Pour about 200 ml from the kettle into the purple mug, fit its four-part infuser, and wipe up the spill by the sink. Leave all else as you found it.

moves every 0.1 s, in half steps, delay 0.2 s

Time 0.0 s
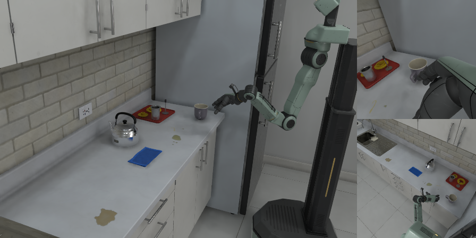C523 R564686751428570500504504600115t519487648i527625649m505626650r484626645e672700743

hold
R500494500
R500482500e500482500
R500468500e503464500
R500456500e500456500
R501446502e493456498
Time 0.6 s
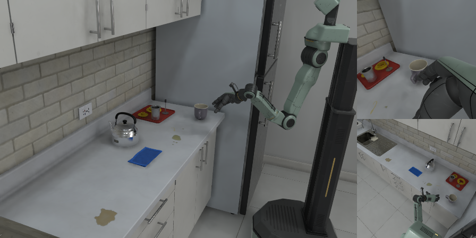C523 R564682751428570500504504600115t519487648i527625649m505626650r484626645e672696743

R500448500e493458498
R500460500e500460500
R500464500e503460500
R500460500e501460502
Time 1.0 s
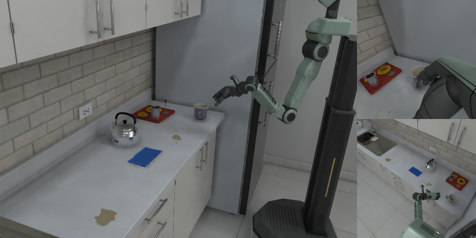C523 R564671751428570500504504600115t519487648i527625649m505626650r484626645e671686743

R500462500e503460500
R500474500e508464504
hold
hold
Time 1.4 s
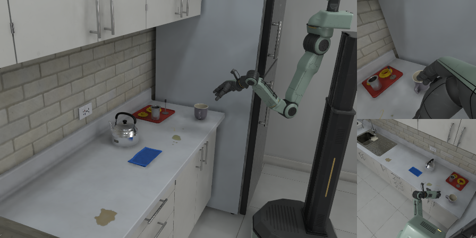C523 R564664751428570500504504600115t519487648i527625649m505626650r484626645e672678743

hold
hold
hold
hold
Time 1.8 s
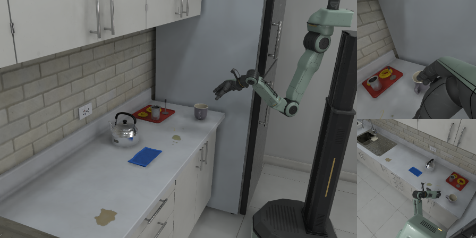C523 R564664751428570500504504600115t519487648i527625649m505626650r484626645e672677743

B500500505
B500500513
B500500522
B500500529
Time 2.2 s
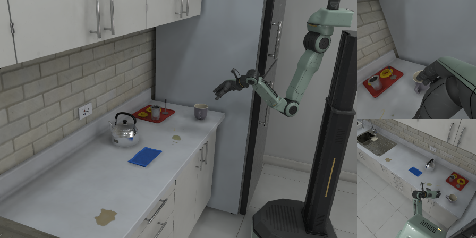C523 R564664749428570499502504600115t519487648i527625649m505626650r484626645e672677742

R500498497 B500500536
B500500543
R502500499 B500500550
B500500555
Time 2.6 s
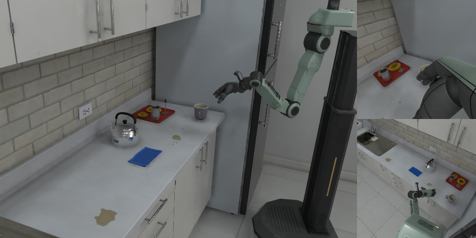C523 R565663732429570491492504600115t519487648i527625649m505626650r484626645e673677737

B500500559
B500500562
B500500564
B500500565
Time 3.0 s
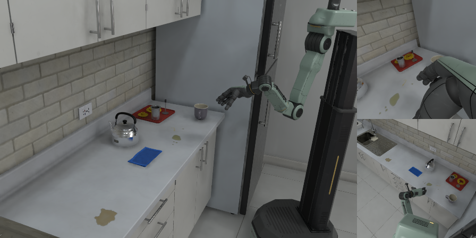C523 R571664704431570479474504596115t519487648i527625649m505626650r484626645e676677729

B500500566
B500500565
B500500563
B500500560
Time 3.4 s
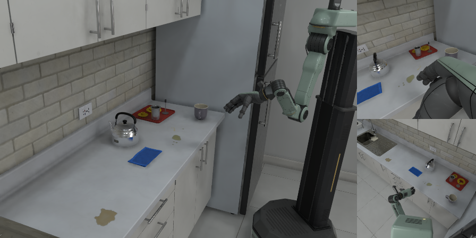C523 R583664675437570465455504589115t519487648i527625649m505626650r484626645e681677720

R500500500 B500500557
B500500551
B500500545
B500500538
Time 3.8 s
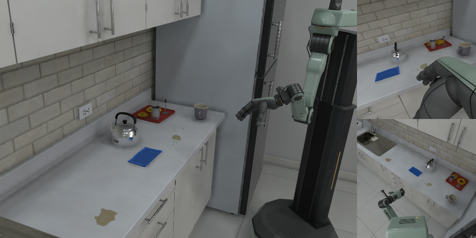C523 R598664652444570455440504580115t519487648i527625649m505626650r484626645e687677714

B500500532
B500500524
R498500501 B500500516
R497500502 B500500507
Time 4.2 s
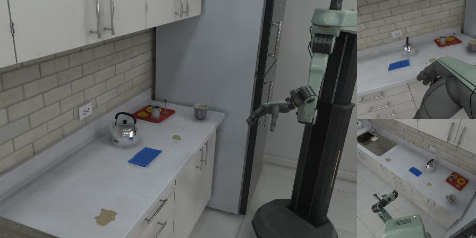C523 R609664640449570450433504574115t519487648i527625649m505626650r484626645e691677711

hold
hold
hold
hold
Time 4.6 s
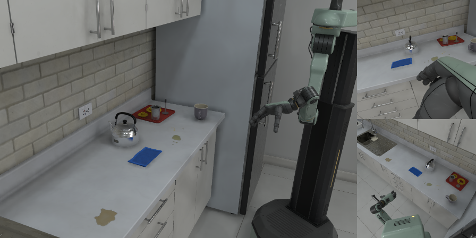C523 R610664639450570449432504573115t519487648i527625649m505626650r484626645e691677710

hold
B503500503
B510500509
B519500516
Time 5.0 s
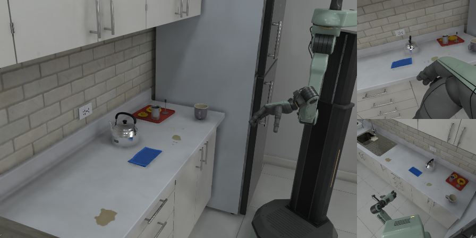C523 R610664639450570449431504573115t519487648i527625649m505626650r484626645e691677710

B528501523
R495504494 B536501531
B543501536
B548502540
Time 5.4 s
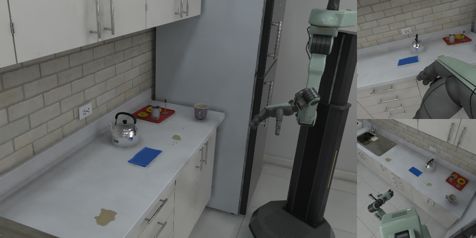C523 R609664625453569445426504568115t519487648i527625649m505626650r484626645e685677701

R502500499 B553502545
B557503547
B560503550
B560503550
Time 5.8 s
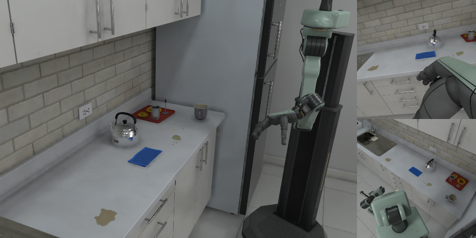C523 R609663596461569439418504557115t519487648i527625649m505626650r484626645e674677682

B560503549
B558503548
B555502545
B550502541
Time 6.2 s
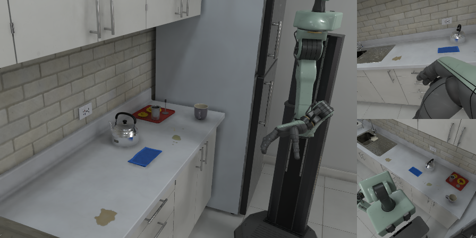C523 R613664563471570434410504544115t519487648i527625649m505626650r484626645e664677659

B545502538
B538502532
B530501524
R501498504 B522501517
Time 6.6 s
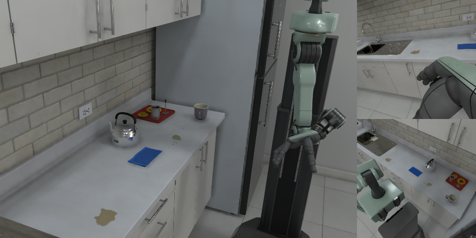C523 R621664539479570432406504533115t519487648i527625649m505626650r484626645e660677640

R499498506 B514501511
hold
B501501498
B502500494
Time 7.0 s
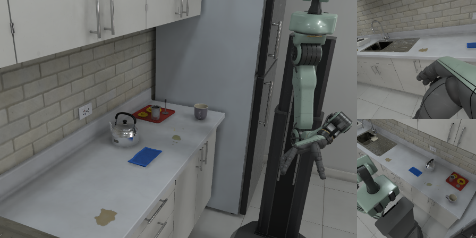C523 R622664532481570431405504530115t519487648i527625649m505626650r484626645e658677634

B505500489
B507500483
R496502495 B509500477
B511500472
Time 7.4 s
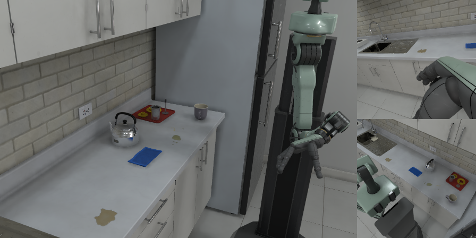C523 R617664532479570431406504533115t519487648i527625649m505626650r484626645e656677633

B513500468
B515500463
R497500500 B517500459
B518500454
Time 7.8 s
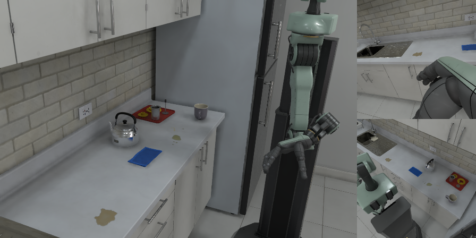C523 R598664532472569434410504543115t519487648i527625649m505626650r484626645e649677629

B519500450
B521499446
B523499442
R498500501 B524499439
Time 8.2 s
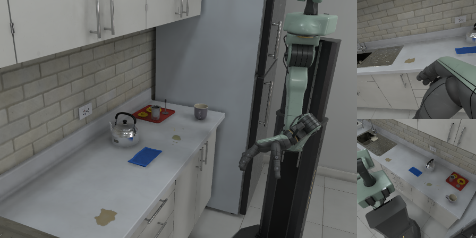C523 R575664535464570438416504554115t519487648i527625649m505626650r484626645e637677624

B524499437
B525498434
B527498431
B528498430
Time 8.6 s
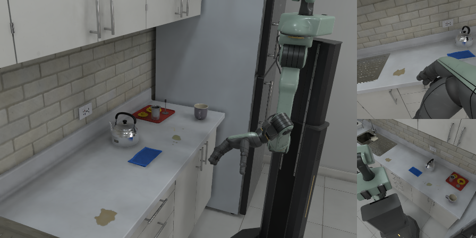C523 R545664545453570446427504568115t519487648i527625649m505626650r484626645e621677621

R498500501 B528498429
B528498428
B529498428
B529497427
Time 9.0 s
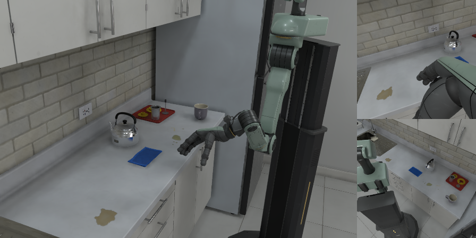C523 R512664562443570457443504582115t519487648i527625649m505626650r484626645e603677621

B529497427
B529497430
B529498432
B528498432
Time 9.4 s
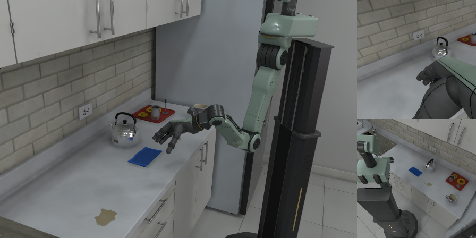C523 R483664588435570470462504592115t519487648i527625649m505626650r484626645e584677625

B527497433
B527497434
B526498439
B525498442
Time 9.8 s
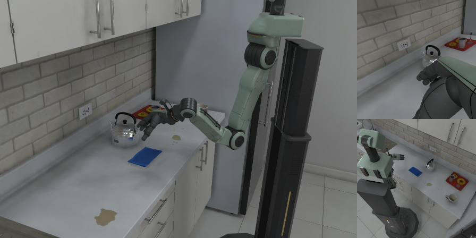C523 R460664618430570485482504598115t519487648i527625649m505626650r484626645e568677633

B524498443
B523498446
B521498450
B520498453
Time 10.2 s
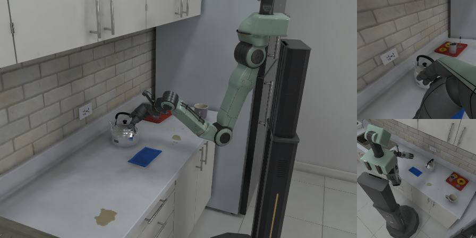C523 R446664646428570497500504600115t519487648i527625649m505626650r484626645e555677642

B518498456
B517498460
R500500497 B515498464
B513499468
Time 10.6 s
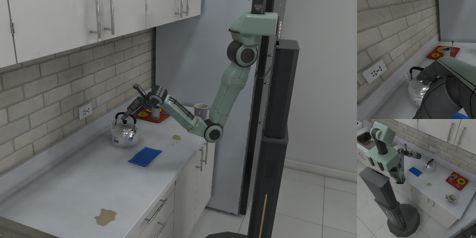C523 R439664672429570508516504599115t519487648i527625649m505626650r484626645e546677650

B511499472
B510499476
B508499480
B505499485
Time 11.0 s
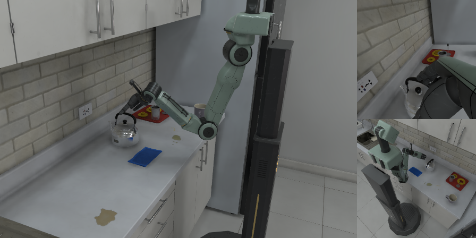C523 R436664686430570514523504597115t519487648i527625649m505626650r484626645e541677656

R500500497 B503499489
hold
R502498499
hold
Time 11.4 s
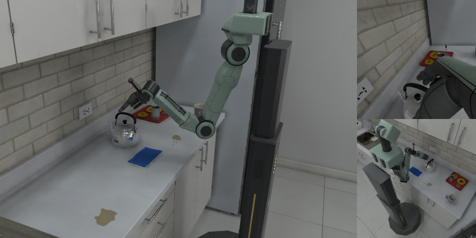C523 R436664690430570516526504597115t519487648i527625649m505626650r484626645e539677658

hold
B500500500
Rt511506502i500505498m500502500
Rt548535500i502514494m500514498r500506498
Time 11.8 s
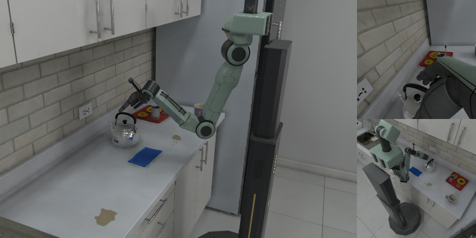C523 R436664690430570516526504597115t519487648i527625649m505626650r484626645e540677658

Rt570571482i504531483m500532492r498521492
Rt556598458i506538474m500544481r496529487
Rt506601444i505532474m501537480r495536477
Rt480568459i503517482m501524482r496521485
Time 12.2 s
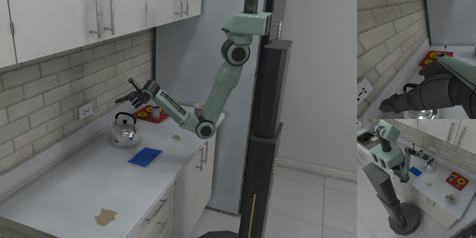C523 R436664690430570516526504597084t592554631i531655633m505658642r482646638e539677658

Rt482530480i501506492m501511489
Rt489509495i500496503m500503496
Rt497501501i499475514m500485511r500493505
Rt501498503i497449513m500454520r502470514
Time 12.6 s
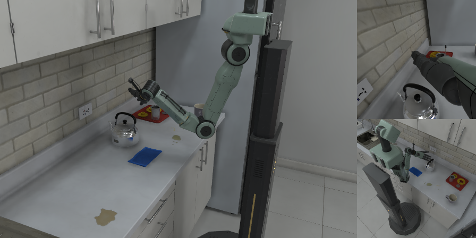C523 R436664690430570516526504597036t576619591i534667622m506682623r478667623e539677658

Rt504495503i497442503m500433511r504445511
Rt503496502i498459492m500443499r504443499
Rt503497501r502460490
Rt503498501i500492496m500489496
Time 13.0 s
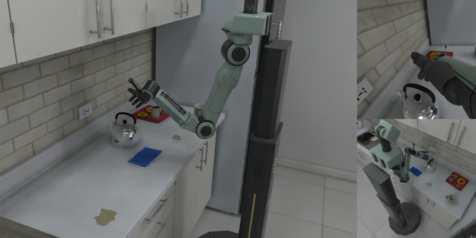C523 R436664690430570516526504597000t576616595i530605631m506615639r482612635e540677658

Ri500496497m500494496
hold
R498502501500500497500
R496504505502502496500
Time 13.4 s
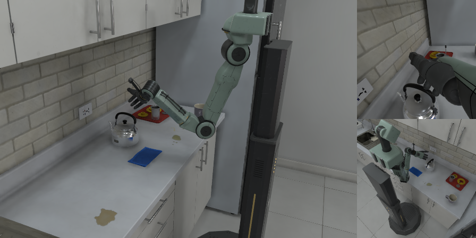C523 R436664690430570516526504597000t580614596i530597626m506602633r482595627e540677658

R493506510503506490500
R492512516505508484500
R487516522506510478500
R483520528508512474500
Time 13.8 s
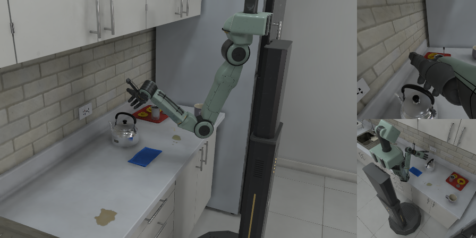C523 R435665692436574520529499596000t580614596i530597625m506601633r482595627e535676658

R479520528510512470500
R479522528509514468500
R480522530510514470500
R481522532510512470500
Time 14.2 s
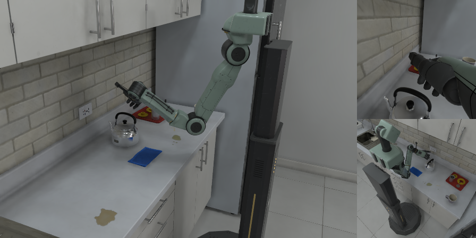C523 R432671699456584530537486592000t580614596i530597625m506601633r482595627e524671658

R483524530510514470500
R480524530510514470500
R480524530510512470500
R480524530509512471500
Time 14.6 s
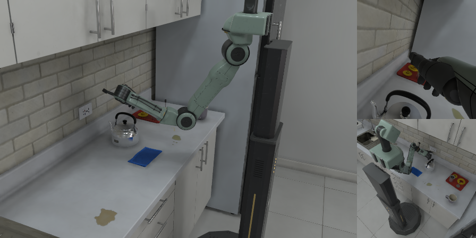C523 R429676706480589541541470586000t580614596i530597625m506601633r482595627e512664659

R483520528508512474500
R487516522506510478500
R490514517504506485500
R494508509503504490500
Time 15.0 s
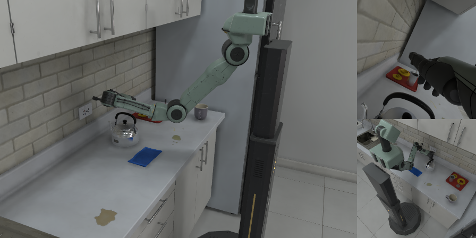C523 R425681713504588547541455579000t580614596i530597625m506601633r482595627e501655661

R498504504
hold
hold
hold
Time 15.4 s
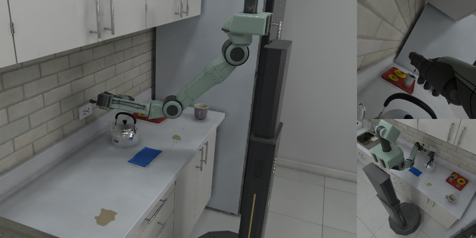C523 R425682714507587548541453578000t580614596i530597625m506601633r482595627e498652661

R503504508
R508510517
R513520528
R515530534
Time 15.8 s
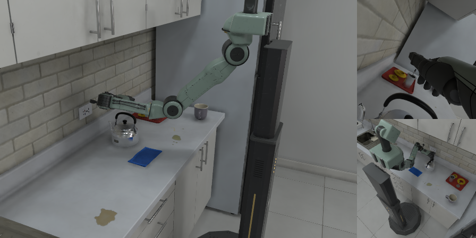C523 R426683716507587548541453579000t580614596i530597625m506601633r482595627e499653662

R513542528502502499500
R508550514
R504552505500500500500
R501550502
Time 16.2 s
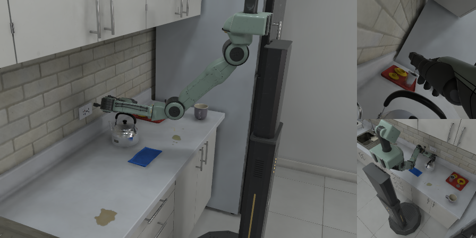C523 R429692721508587549541453578000t580614596i530597625m506601633r482595627e501655664

R500538500
R500524500
hold
hold
